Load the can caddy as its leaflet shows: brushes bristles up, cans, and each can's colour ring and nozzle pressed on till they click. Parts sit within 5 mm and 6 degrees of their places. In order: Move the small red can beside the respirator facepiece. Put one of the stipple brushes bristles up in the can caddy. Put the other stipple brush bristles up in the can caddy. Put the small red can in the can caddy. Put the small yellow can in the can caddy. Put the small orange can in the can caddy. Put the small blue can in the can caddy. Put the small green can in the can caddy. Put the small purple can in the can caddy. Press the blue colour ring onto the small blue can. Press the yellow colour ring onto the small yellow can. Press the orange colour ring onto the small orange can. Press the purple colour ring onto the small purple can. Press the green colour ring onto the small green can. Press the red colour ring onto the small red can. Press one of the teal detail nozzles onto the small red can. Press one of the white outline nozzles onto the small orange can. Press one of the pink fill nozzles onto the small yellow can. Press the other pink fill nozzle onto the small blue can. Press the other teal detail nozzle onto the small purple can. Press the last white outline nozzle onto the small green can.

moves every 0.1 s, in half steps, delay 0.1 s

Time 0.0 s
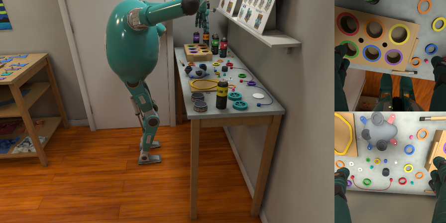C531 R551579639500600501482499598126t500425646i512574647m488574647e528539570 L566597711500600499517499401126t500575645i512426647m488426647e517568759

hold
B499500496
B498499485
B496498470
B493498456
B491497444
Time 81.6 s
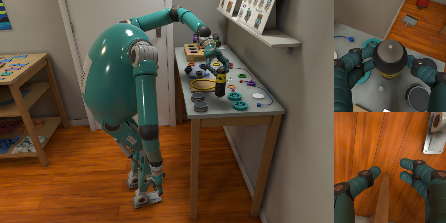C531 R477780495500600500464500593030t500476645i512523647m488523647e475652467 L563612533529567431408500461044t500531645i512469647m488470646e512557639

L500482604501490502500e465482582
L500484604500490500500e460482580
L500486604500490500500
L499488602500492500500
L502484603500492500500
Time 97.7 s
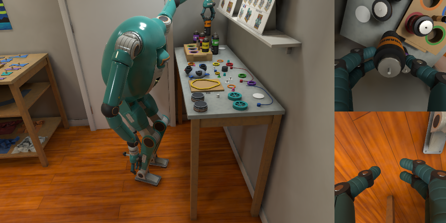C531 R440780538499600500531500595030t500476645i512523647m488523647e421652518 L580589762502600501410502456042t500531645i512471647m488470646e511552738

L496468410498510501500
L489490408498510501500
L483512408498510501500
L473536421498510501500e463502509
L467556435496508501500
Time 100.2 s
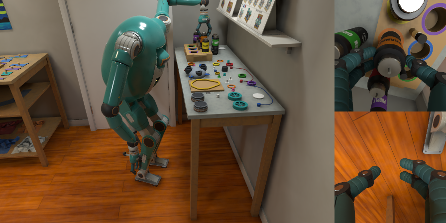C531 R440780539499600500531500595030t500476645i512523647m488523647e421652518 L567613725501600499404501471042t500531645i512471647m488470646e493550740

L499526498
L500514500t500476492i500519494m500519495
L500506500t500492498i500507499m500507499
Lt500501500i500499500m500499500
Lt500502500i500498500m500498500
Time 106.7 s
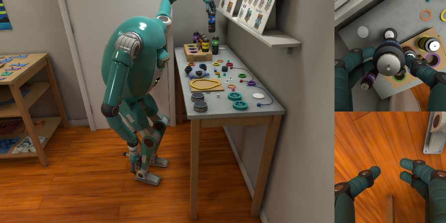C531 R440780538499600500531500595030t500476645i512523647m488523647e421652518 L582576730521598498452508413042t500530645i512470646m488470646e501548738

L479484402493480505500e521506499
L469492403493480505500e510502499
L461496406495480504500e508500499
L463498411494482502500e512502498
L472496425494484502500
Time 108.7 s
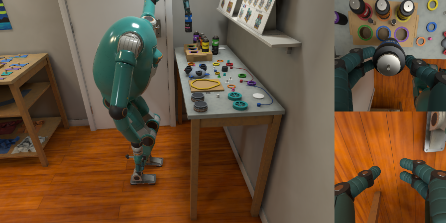C531 R447780536500600500506500600030t500476645i512523647m488523647e434652512 L533571718518598501505500400042t500530645i512470646m488470646e463549746

B491497527
hold
hold
hold
hold
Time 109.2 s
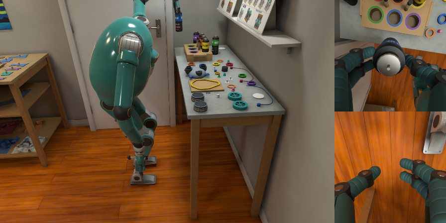C531 R449780536499600500497500600030t500476645i512523647m488523647e439652510 L520571725518598502513500401042t500530645i512470646m488470646e447549746

hold
hold
hold
L502502499
L515516499500502500500
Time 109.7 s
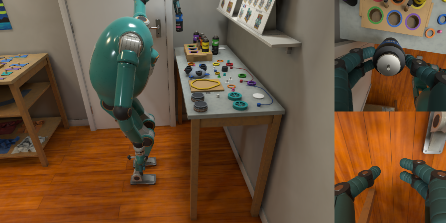C531 R449780536499600500497500600030t500476645i512523647m488523647e439652510 L520571725518598503513500401042t500530645i512470646m488470646e447549746

L530536500500504500500
L542556500500504500500
L552566499500506500500
L557570499500506500500
L557570499500506500500
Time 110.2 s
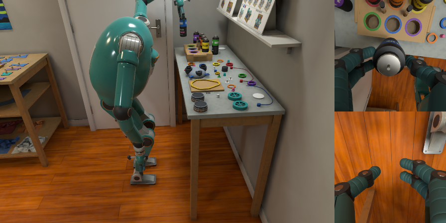C531 R449780536499600500497500600030t500476645i512523647m488523647e439652510 L529583725517598502510500400042t500530645i512470646m488470646e452550747

L554570498500506500500
L552566499500506500500
L542550498499506498500
L529534498
L515516499
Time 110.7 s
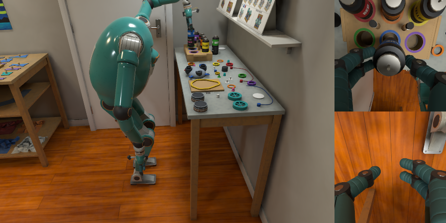C531 R449780536499600500497500600030t500476645i512523647m488523647e439652510 L543601724517599500504500400042t500530645i512470646m488470646e463556748

Lt500470489
L500498500502500499500
hold
hold
L497504499502500499500
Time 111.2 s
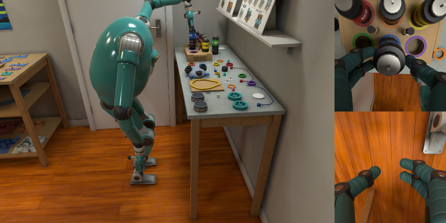C531 R449780536499600500497500600030t500476645i512523647m488523647e439652510 L545604724517598501504500400043t500530645i512470646m488470646e465557748

L497512499504500501500
L499514498
L499512498
L500510500
L500508500
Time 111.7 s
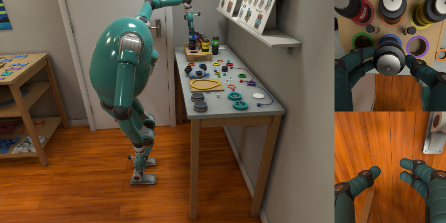C531 R449780536499600500497500600030t500476645i512523647m488523647e439652510 L545607724517598503504502400043t500530645i512470646m488470646e465557748

L500504500
hold
hold
L500522500
L500542500
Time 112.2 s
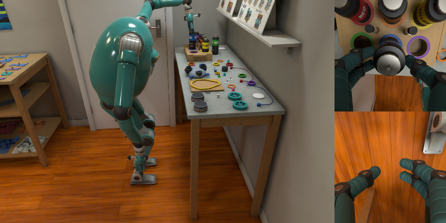C531 R449780536499600500497500600030t500476645i512523647m488523647e439652510 L545608724517598503504502400043t500530645i512470646m488470646e465557748

L500546500
L500538500
L499524498
L499514498t500477493i500519494m500520494
L500506500t500492499i500507499m500507499
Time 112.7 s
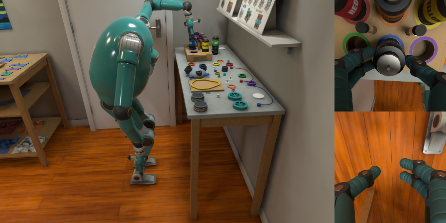C531 R449780536499600500497500600030t500476645i512523647m488523647e439652510 L545618724517598503504502400043t500530645i512470646m488470646e465558749

Lt500501500i500499500m500499500
Lt500502500i500498500m500498500
L498504501t500503500i500497500m500497500
Lt500503500i500496500m500496500
Lt500507500i500493500m500494500
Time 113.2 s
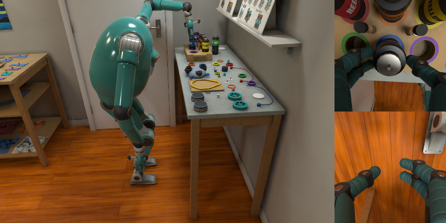C531 R449780536499600500497500600030t500476645i512523647m488523647e439652510 L545619724517598503504502400049t500534645i512467647m488467646e465558749

Lt500505500i500495500
hold
hold
Lt500501500
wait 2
L500480500
L500458500
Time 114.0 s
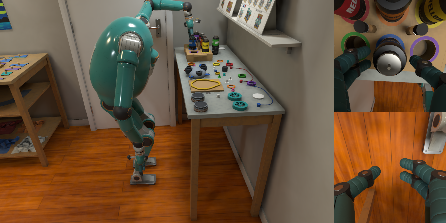C531 R449780536499600500497500600030t500476645i512523647m488523647e439652510 L545619724517598503504502400060t500539645i512462647m488462646e465558749

L500448500
L502446499500498500500t500503500i500497500m500497500
L513454500500492500500
L526468502500484500500m500498500
L557488506500478500500
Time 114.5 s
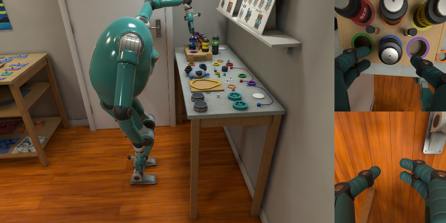C531 R449780536500600500497500600030t500476645i512523647m488523647e439652510 L546606724518598503506502400064t500541645i512460647m488460646e466557748

L584504511500472500500e590536486
L598516515500470500500e598538477
L600524514500468500500e595534469
L592540510500466500500
L582548503499466498500
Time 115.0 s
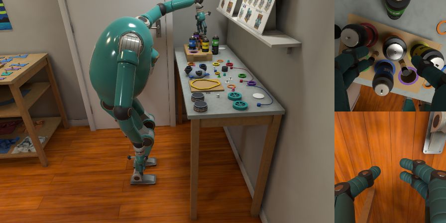C531 R449780536499600500497500600030t500476645i512523647m488523647e439652510 L568608727515599507532502405065t500542645i512459647m488459646e489567743

L558550497499472496500
L538542493499480496500
L518524496499488498500
L504508499
hold
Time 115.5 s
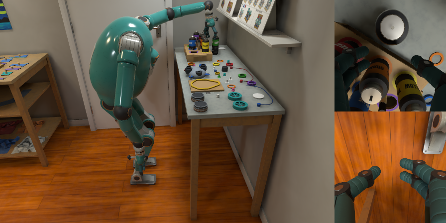C531 R449780536499600500497500600030t500476645i512523647m488523647e439652511 L582619726514599509553500415065t500542645i512459647m488459646e502574736

hold
L517506511
L532512519
L534512520
L529508517t500496500i500504500m500504500
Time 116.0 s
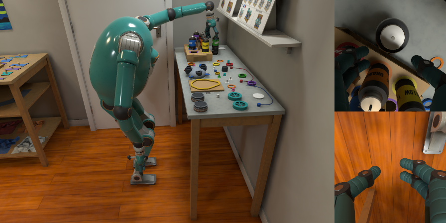C531 R449780536499600500497500600030t500476645i512523647m488523647e439652511 L585620728514599509553500415065t500542645i512459647m488459646e504575735

L526504514t500495500i500505500m500505500
L521504512t500495500i500505500m500505500
L513502508t500495500i500505500m500505500
Lt500495500i500505500m500505500
L500500500t500495500i500505500m500505500
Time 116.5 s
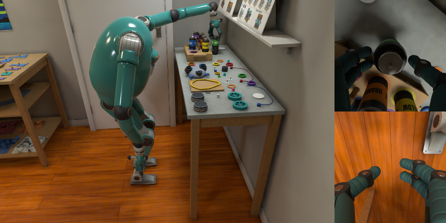C531 R449780536499600500497500600030t500476645i512523647m488523647e439652511 L592622732514599508553500415055t500537645i512464647m488465647e509576730

L498500501502500499500t500495500i500505500m500505500
Lt500495500i500505500m500505500
Lt500499500i500501500m500501500
Lt500488497i500509498m500508498
Lt500476492i500518495m500517495
Lt500468488i500524493m500524493
Li500524493
L500498500i500525492m500525492
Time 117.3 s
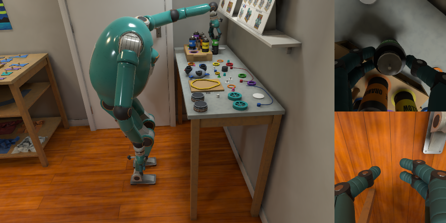C531 R449780536499600500497500600030t500476645i512523647m488523647e439652511 L592622732515599509553500415043t500530645i512470646m488470646e509576730

L499484498499502498500
L498470494501506496500
L491468486502514489500
L479470477502524482500
L469460483502528482500e441480544
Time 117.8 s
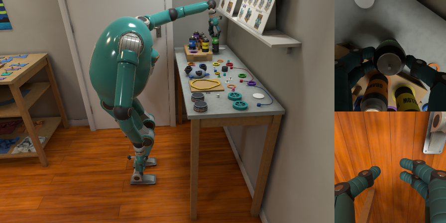C531 R449780536499600500497500600030t500476645i512523647m488523647e439652511 L590617730521597509546498411043t500530645i512470646m488470646e506574733

L464446493501528485500e441470537
L461428509499526490500
L461410522497526492500
L459412529499524498500
L457410534501522502500
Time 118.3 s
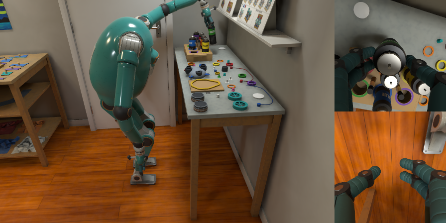C531 R449780536499600500497500600030t500476645i512523647m488523647e438652510 L581598731534594502521494402043t500530645i512470646m488470646e491567742

L456416537499522504500
L452418538500524506500
L442430539503526509500
L432446536504526511500
L425486528505528513500
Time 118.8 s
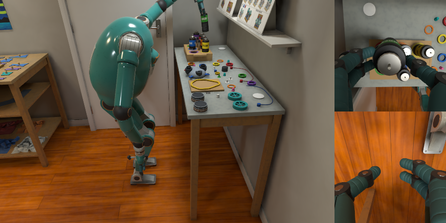C531 R449780536499600500497500600030t500476645i512523647m488523647e438652510 L566576742528596495498496400043t500530645i512470646m488470646e486560743

L426524517506530513500
L435558508506526511500
L446578502505522507500
L459590497504520505500
L470588498501518504500
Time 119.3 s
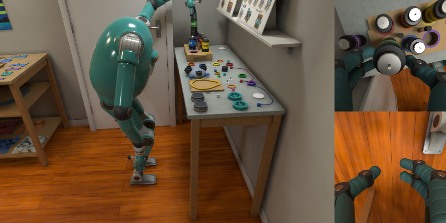C531 R449780536500600500497500600030t500476645i512523647m488523647e438652510 L548589745518598495474500403043t500530645i512470646m488470646e469557748

L479576501501514502500
L488552502500510500500
L494526502
L498506501
hold
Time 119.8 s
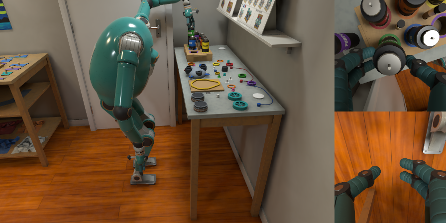C531 R449780536499600500497500600030t500476645i512523647m488523647e438652510 L544604745516598494464500407043t500530645i512470646m488470646e460555748

hold
hold
hold
L502498499
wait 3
L500504500
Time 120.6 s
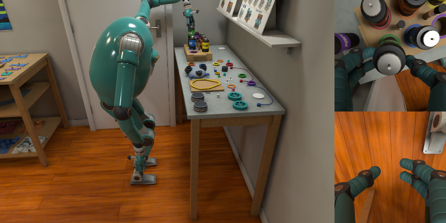C531 R449780536499600500497500600030t500476645i512523647m488523647e439652510 L544604745516598494465500407043t500530645i512470646m488470646e460555748

L498512501501500497500
L497516499
L499514498
L500508500
hold
